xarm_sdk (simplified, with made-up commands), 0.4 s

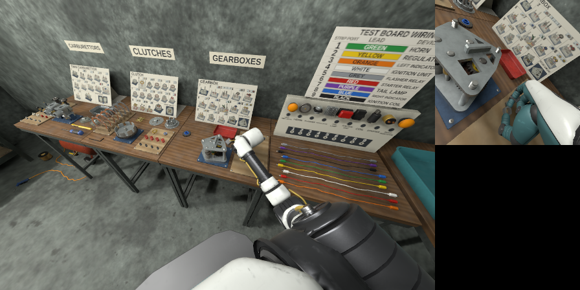R 488 -410 69, 0 1 -100, 94 -33 -1, 5, tips 18 32 107, 18 60 108, 7 45 63, -10 43 56, -22 42 50. Base. Head -29 46. Camera 63 -44 688, 61 -33 -72, -48 -88 0
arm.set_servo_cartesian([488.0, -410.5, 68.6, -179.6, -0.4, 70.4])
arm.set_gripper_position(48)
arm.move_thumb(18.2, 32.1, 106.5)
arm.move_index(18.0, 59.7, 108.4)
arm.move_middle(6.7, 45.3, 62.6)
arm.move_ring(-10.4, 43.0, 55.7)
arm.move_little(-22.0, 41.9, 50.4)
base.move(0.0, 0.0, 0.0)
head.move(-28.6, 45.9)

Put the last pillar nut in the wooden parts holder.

arm.set_servo_cartesian([492.2, -419.5, 8.3, -180.0, 0.1, 70.5])
arm.set_gripper_position(0)
arm.move_thumb(18.6, 39.9, 101.8)
arm.move_index(20.3, 49.2, 102.8)
arm.move_middle(6.7, 44.5, 63.2)
arm.move_ring(-10.1, 42.4, 55.8)
arm.move_little(-21.5, 41.5, 50.6)
base.move(0.1, 0.0, 0.0)
